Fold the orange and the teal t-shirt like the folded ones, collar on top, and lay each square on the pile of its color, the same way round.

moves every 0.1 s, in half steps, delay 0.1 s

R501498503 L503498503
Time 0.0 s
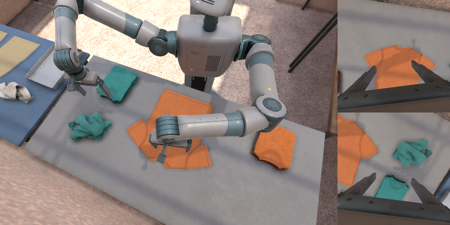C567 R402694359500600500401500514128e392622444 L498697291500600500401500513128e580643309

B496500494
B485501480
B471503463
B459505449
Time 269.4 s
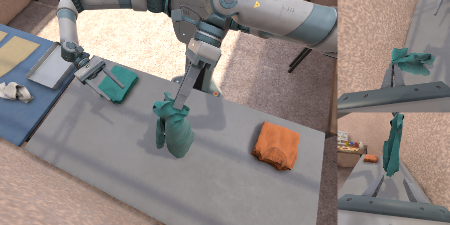C567 R441666343571535439436496423071e374639468 L505611300462569439488562577005e613588336

R541490472497510497503 L497496478497484501500
R543492472499510496500 L497496476500484500500
R541490472499512496500 L497498476500484500500e472488501
R544490470499512496500 L497498476500484500500
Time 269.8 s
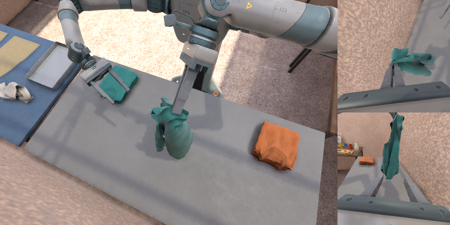C567 R447665338568533435431497427074e375638464 L504611296467569435481562576005e609587336

R541490472497512497500 L499498478499484502500
R543490472497510497500 L499496478499484502500
R543492472499510497500 L499498478500484500500
R543490472499510497500 L497498476498484499500
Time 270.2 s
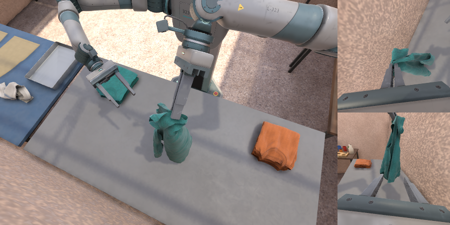C567 R453664334564531430427498432074e375634458 L503611292473569433475562574005e605585337

R544492470499512497500 L497498478498484499500
R543490472499512497500 L497498478497484501500
R543490472499512496500 L499496478499484502500
R543490472499512496500 L499498477499484502500
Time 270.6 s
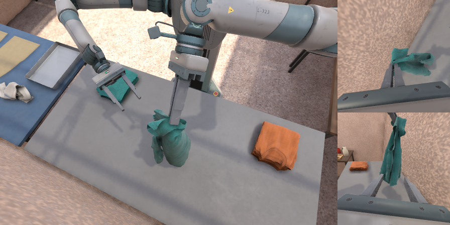C567 R460663329560530426423499436074e378624451 L502611288479568430468563571005e600584337

R543492472499512497500 L499498477500484500500
R541492472499510497500 L497498476500484500500
R539492473499510497500 L499496478500484500500
R527494482499508497500 L498496487
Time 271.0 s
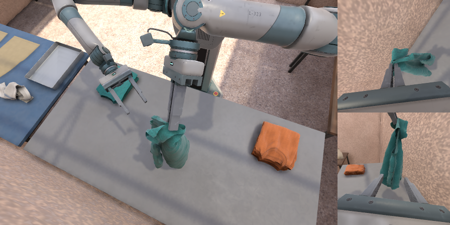C567 R466662324557528423419500441074e383612442 L502611284485569429462562568005e595584337

L500498494
R507496498
hold
hold
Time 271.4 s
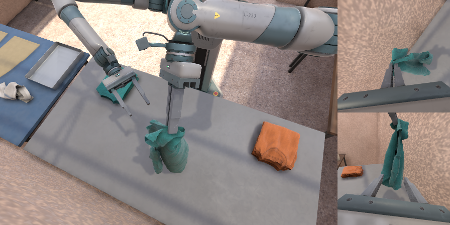C567 R468661323555527421418500443074e386608439 L501611283487569428461563567005e593583337

hold
hold
R504498501
hold
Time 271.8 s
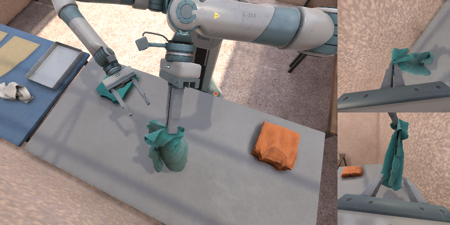C567 R468661322555527421418500443074e386608439 L501611283487569428461563567005e593583337

hold
hold
hold
hold
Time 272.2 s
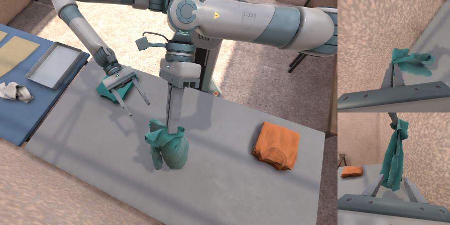C567 R468661322555527421418500443074e386608439 L501611283487569428461563567005e593583337

hold
hold
hold
hold
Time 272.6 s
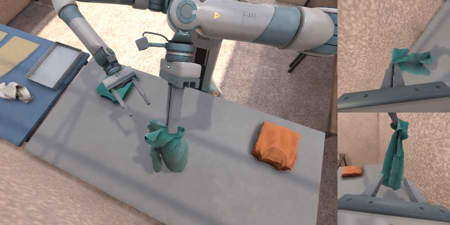C567 R468661322555527421418500443074e386607439 L501611283487569428461563567005e593583337

hold
hold
hold
hold
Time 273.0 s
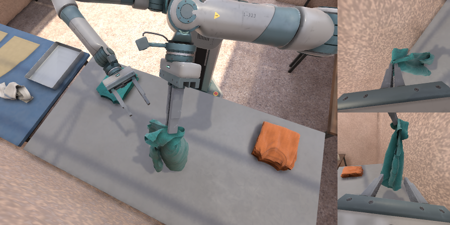C567 R468661322555527421418500443074e386608439 L501611283487569428461563567005e593583337

hold
hold
hold
hold
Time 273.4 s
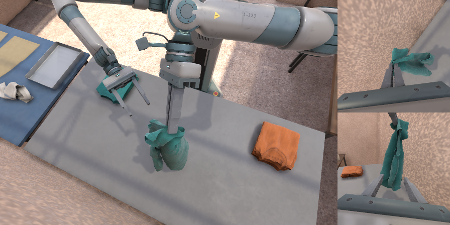C567 R468661322555527421418500443074e386608439 L501611283487569428461563567005e593583337

hold
hold
hold
R505498497499500502497
R511504480499494502500
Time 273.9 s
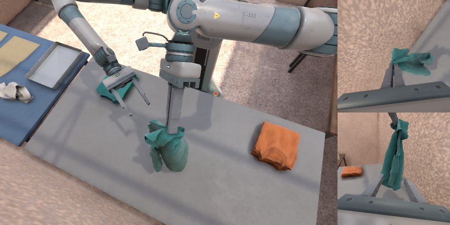C567 R468662322555527421418500443074e386607439 L501611283487569428461563567005e593583337

R520508460500490500500
R525514445500486500496
R527516439500486500492 L502498501
R528516442500486500500
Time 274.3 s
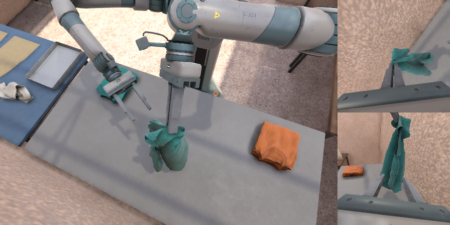C567 R471664315560528425422500438063e385617432 L501611283487569428461563567005e593583337

R528514446500484500496
R528512453498484499500e504612449
R527510458498486499500e509596453
R527510463498490499500
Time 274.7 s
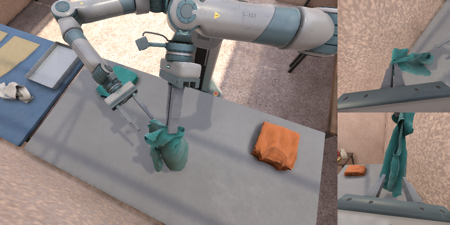C567 R475666306566528430428500431059e385633425 L501611283487568428461563567005e593583337

R528508467
R529508470
R528508473
R527508475
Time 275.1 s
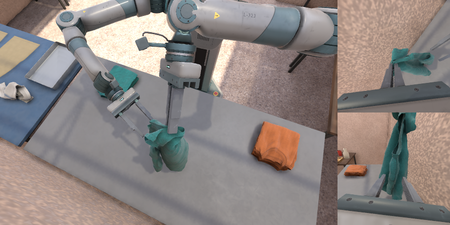C567 R479668301568527432429500429059e388638419 L501611283487569428461563567005e593584337

R527508477
R525508481
R526506485
R518504491
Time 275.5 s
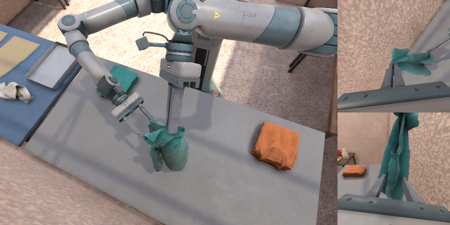C567 R483669298568527432429500429059e391638414 L501611283487569428461563567005e593583337

hold
hold
hold
hold
R504498501500500500493
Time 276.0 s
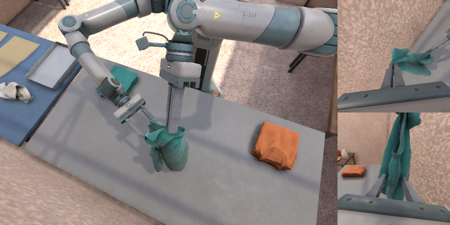C567 R484670297568527432429500429059e391637413 L501611283487569428461563567005e593583337

R506498500500500500486
R507498498
R508500496
hold
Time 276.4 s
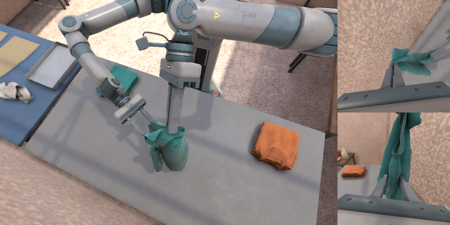C567 R484670296568527432429500429045e392637412 L501611283487569428461563567005e593584337

hold
hold
R503498503500500500488
hold
hold
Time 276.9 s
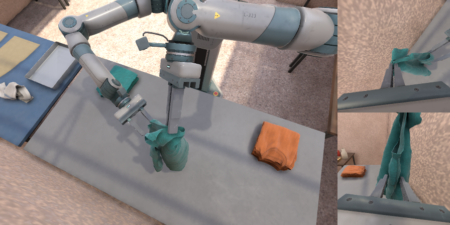C567 R485670296568527432429500429033e392637412 L501611283487569428461563567005e593584337

hold
R501498503500500500489
hold
R501498503500500500490
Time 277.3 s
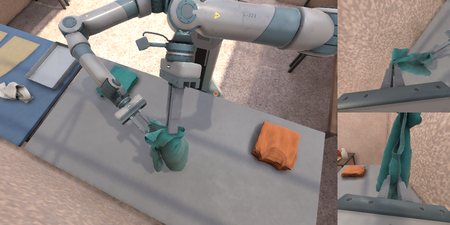C567 R485670296568527432429500429022e392638412 L501611283487569428461563567005e593584337

hold
R504496501500500500497
hold
R504496501500500500495
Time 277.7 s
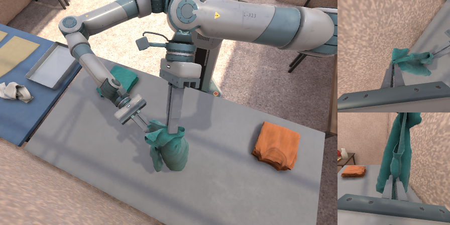C567 R485670296568527432429500429009e392638412 L501611283487569428461563567005e593584337

R501498503500500500495
hold
hold
hold
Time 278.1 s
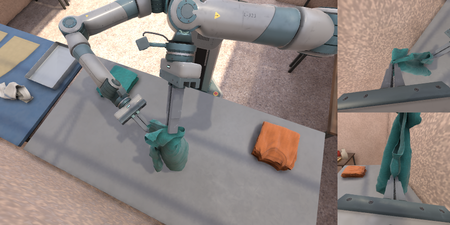C567 R484670296568527432429501429003e392638412 L501611283487569428461563567005e593584337

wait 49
R496494505499500504500
R491490508499502508500 L503498503500502500500
R484486509501502511500 L503498503500506500500
R481484513502502513500
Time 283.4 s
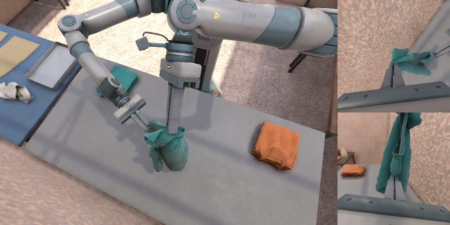C567 R483669297567529432429498430003e392634413 L501611283486569429461563568005e594584337

R479482514502502513500 L505498504499508497500
R476480515501502515500 L503498503499508497500
R472478516503502518500 L503498505499510497500
R470476515502504520500 L503498505501510498500
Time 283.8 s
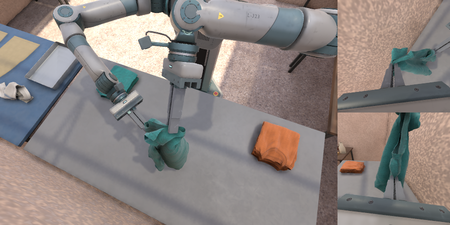C567 R479667299564535431428493430003e392625416 L502611284484568429465563569005e595584336

R469472517502504520500e511420518 L504498506501510498500
R469470517501504522500 L507498504501510498500
R466468518503504522500 L504500506499512497500
R466466518503504524500 L504500506499512497500e513504498
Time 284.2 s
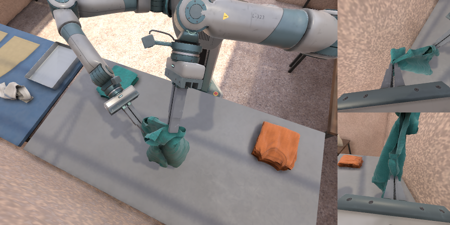C567 R474662301558542430428486432003e393611419 L502611284481569430470564571005e598585336

R466464518503504524500 L504500506499512497500
R465462518502504526500 L504498506499512497500
R465460518504504527500 L504498506501514498500
R465458516504504527500 L504498506501514498500
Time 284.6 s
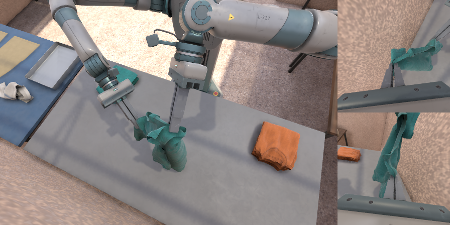C567 R468657303550550430429477433003e397598424 L502611285477569431476564573005e601585336

R467456516504504527500 L504498506501514498500
R467454516502504526500 L504498506499514496500
R467452516503504528500 L504500506499514496500
R467452516503506528500e525448521 L504500506499514496500
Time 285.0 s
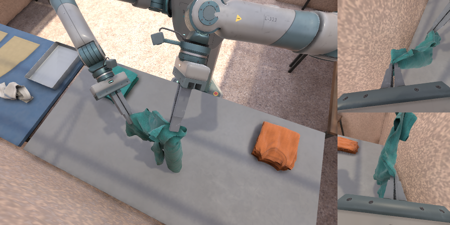C567 R462650306541558430432469434003e401588428 L503611285473569433483565574005e603586336

R470450515503506528500e522460518 L504500506499514497500
R470450515501506528500e514472515 L504498506499514497500
R472450514501504528500e509480511 L504500506499514497500
R472450514503504528500e508486509 L504498506499514497500
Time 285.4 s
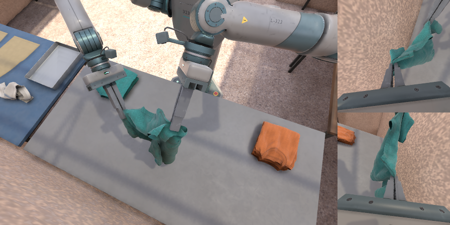C567 R457643308530564430436459435003e404582432 L503612286469570435490565575005e606588335

R473450512504504527500e505490504 L504498506501514498500
R475448513504504527500e506492502 L504498506501514498500
R475446511502504526500 L504498506499514496500
R477448511502504526500 L504500506499514496500
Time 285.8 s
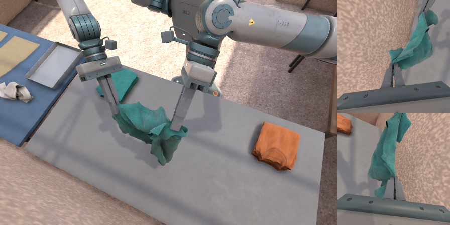C567 R453635309519569430441451436003e405580434 L504612286465570438497565576005e608589335

R480448510502504526500 L504498506499514496500
R482450511503504524500 L504498506501512498500
R482448509501504523500 L503498503501512498500
R485452508501504522500 L503498505499512497500
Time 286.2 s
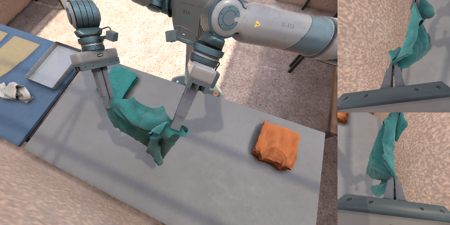C567 R450627310508572431446445436003e408574435 L504612287462571440503565576005e610590334

R487452506501504522500 L503500505499512497500
R487454506501504522500 L504500506499512497500
R490456505502504520500 L504500506501510498500
R492458506503504518500 L503498503501508498500
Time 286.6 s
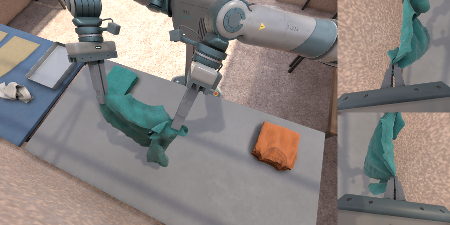C567 R447620311498573431452439437003e413570435 L504612287460571443509565575005e612591334

R494462504501504515500e520488490 L503498505501508498500
R494464504501502515500e515494488 L501498504499508497500
R494468504501502515500 L501498504498508499500
R494472504500502513500 L501498504498506499500
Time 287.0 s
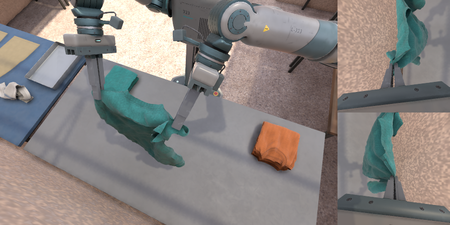C567 R446615311491573432456436437003e416568435 L504612287458572444513565575005e612592334

R497480503 L503498505500504500500
hold
R501494503
hold
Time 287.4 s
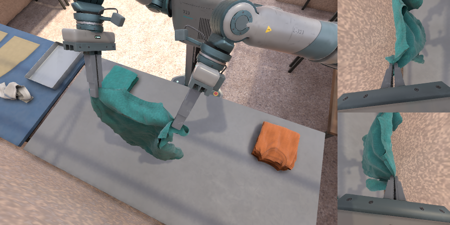C567 R446612311488573432458435437003e417567435 L505612287457572445514565574005e613593333

hold
hold
hold
R499498504
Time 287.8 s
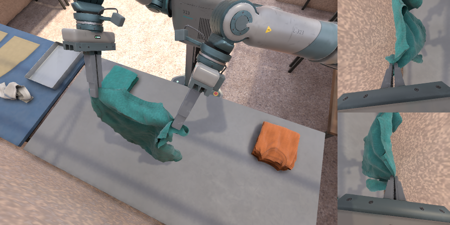C567 R446612311488573432458435437003e417567435 L505612287457572445514565574005e613593333

L499498504
hold
hold
hold
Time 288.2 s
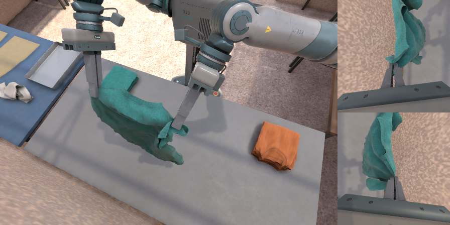C567 R446612311488573432458435437003e417567435 L504612287457572445514565574005e613593333

hold
hold
hold
hold
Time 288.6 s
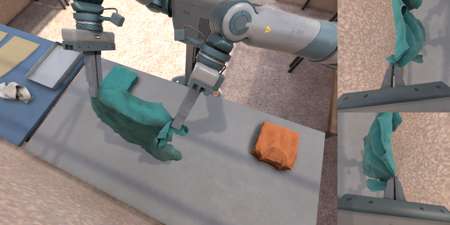C567 R446612311488573432458435437003e417567435 L504612287457572445514565574005e613593333

hold
hold
hold
hold
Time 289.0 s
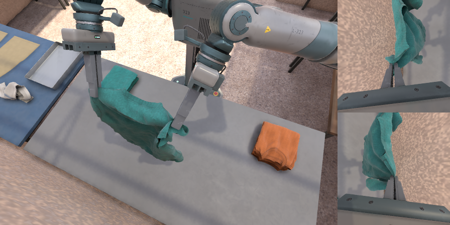C567 R445612311488573432458435437003e417567435 L504612287457572445514565574005e613593333

hold
hold
hold
hold
